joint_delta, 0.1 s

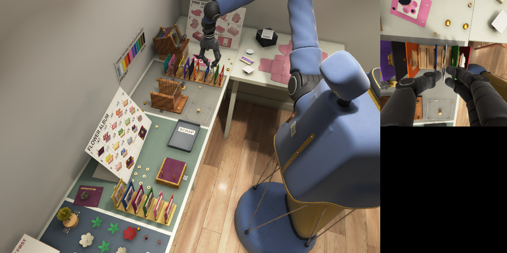R joints 4 124 -17 118 -67 28 -45, 459 -662 148, -9 3 -99, -94 33 10, 7, tips 0 -16 177, 15 14 178, -15 14 178. Torso joints 547. Base. Camera 626 655 1204, -2 -62 -78, -100 3 1

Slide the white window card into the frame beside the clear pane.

R512501477500501494488499t500500500i500500500m500500500 B500500500
